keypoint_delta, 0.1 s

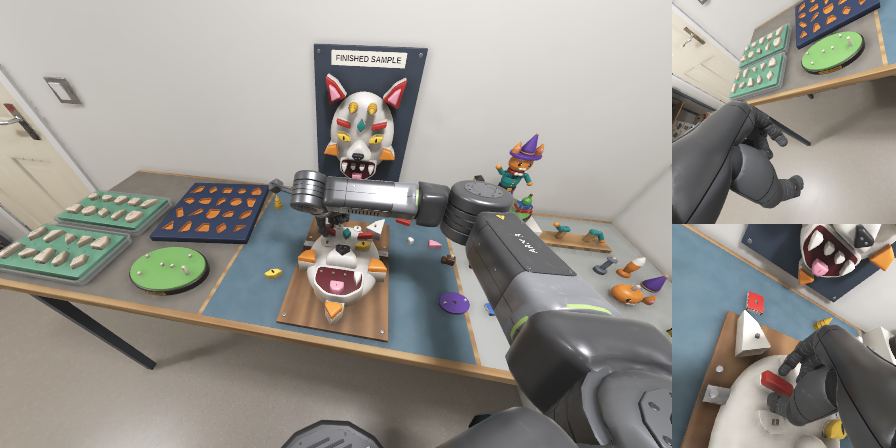R -14 469 491, 1 100 1, 44 -1 90, 12, tips 15 28 124, 15 66 125, 7 44 69, -10 40 64, -22 40 57. L -483 326 16, 0 100 0, 35 0 -94, 24, tips 15 -20 124, 15 -74 125, 6 -44 74, -10 -40 66, -21 -39 59. Base. Camera 550, 1 68 74, 100 -1 0

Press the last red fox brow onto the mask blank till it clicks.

R500491500502501503498501495t500503500i500500500m500500505r500500501l501499503 L500500500500500500500500500t500500500i500500500m500500501r500500499l501500500
